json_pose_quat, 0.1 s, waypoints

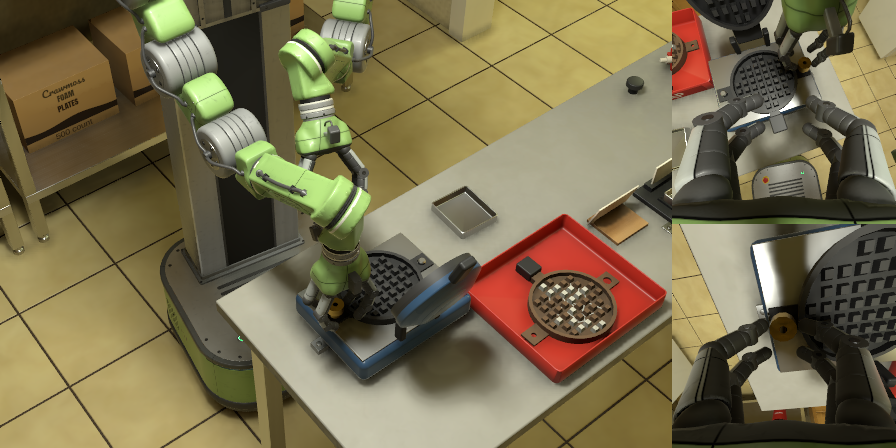R 596 -108 93, 0 0 -100, -4 100 0, 32, tips 19 -24 147, 18 24 146, -18 23 146, -18 -23 146. L 453 -40 191, 62 -12 -78, -19 -98 0, 46, tips 18 31 147, 18 -31 147, -18 -31 147, -18 32 147. Base. Camera 1474 -600 1390, -60 33 -73, 48 88 0
{"right": {"position": [0.596, -0.108, 0.093], "rotation": [0.002, -0.018, 1.000, 0.001], "gripper": 0.032, "thumb": [0.019, -0.024, 0.147], "index": [0.018, 0.024, 0.146], "middle": [-0.018, 0.023, 0.146], "ring": [-0.018, -0.023, 0.146]}, "left": {"position": [0.453, -0.040, 0.191], "rotation": [0.032, 0.939, -0.089, 0.331], "gripper": 0.046, "thumb": [0.018, 0.031, 0.147], "index": [0.018, -0.031, 0.147], "middle": [-0.018, -0.031, 0.147], "ring": [-0.018, 0.032, 0.147]}, "base": [0.000, 0.000, 0.000]}

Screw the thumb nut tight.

{"right": {"position": [0.595, -0.103, 0.094], "rotation": [0.001, -0.176, 0.984, 0.001], "thumb": [0.019, -0.024, 0.146], "ring": [-0.018, -0.024, 0.146]}, "left": {"position": [0.453, -0.040, 0.190], "gripper": 0.047}}
